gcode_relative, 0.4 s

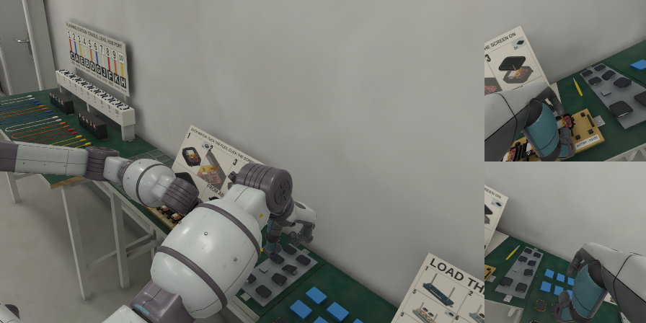R 787 -515 278, -1 1 -100, 100 0 -1, 22, tips 24 29 133, 25 87 135, 8 55 93. L 791 -213 49, 5 -14 -99, -97 -24 -1, 17, tips 24 -32 134, 26 -83 136, 9 -56 79. Base. Camera 302 -979 868, 51 71 -49, 83 -55 8

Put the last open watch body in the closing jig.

T1 G91 G1 X0.0 Y0.0 Z0.0 A0.0 B0.0 C0.0 S22.0
T2 G91 G1 X5.3 Y-26.4 Z-17.5 A0.1 B-0.1 C-2.4 S1.5
